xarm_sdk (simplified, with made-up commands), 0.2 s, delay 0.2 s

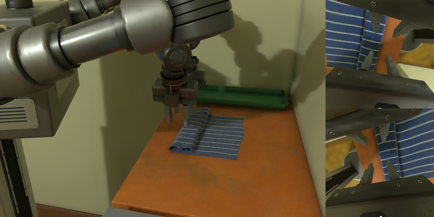R 431 -49 908, 9 24 -97, 93 -37 0, 36. L 457 17 907, -7 -17 -98, -93 36 0, 36. Base. Camera 337 -831 1283, 6 92 -40, 100 -8 -2
right.set_servo_cartesian([430.8, -48.7, 907.8, -179.9, -15.0, 68.4])
right.set_gripper_position(280)
left.set_servo_cartesian([457.2, 17.1, 907.3, 179.9, -10.7, -111.2])
left.set_gripper_position(276)
base.move(0.0, 0.0, 0.0)

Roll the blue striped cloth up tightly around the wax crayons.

right.set_servo_cartesian([434.4, -50.0, 892.9, -179.8, -15.0, 68.4])
right.set_gripper_position(284)
left.set_servo_cartesian([461.8, 15.8, 891.5, 179.8, -10.8, -111.2])
left.set_gripper_position(281)
base.move(0.1, 0.0, 0.0)
